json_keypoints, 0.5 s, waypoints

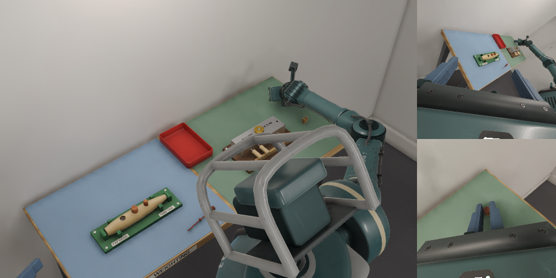R 633 -631 26, 68 -40 -62, -51 -86 0, 14. L 389 376 247, 54 -76 -38, -63 -65 41, 110. Base. Camera -238 386 1087, 56 -45 -70, -63 -78 0
{"right": {"points": [552.2, -583.5, 100.0, 641.9, -616.6, 25.5, 624.8, -645.7, 25.6]}, "left": {"points": [325.1, 466.7, 291.7, 348.2, 333.4, 273.4, 430.6, 418.4, 219.8]}, "base": [0.0, 0.0, 0.000]}

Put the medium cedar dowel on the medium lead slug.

{"right": {"points": [543.5, -565.8, 154.7, 633.6, -595.0, 80.3, 625.4, -613.5, 80.3]}, "base": [0.2, 0.4, 0.000]}
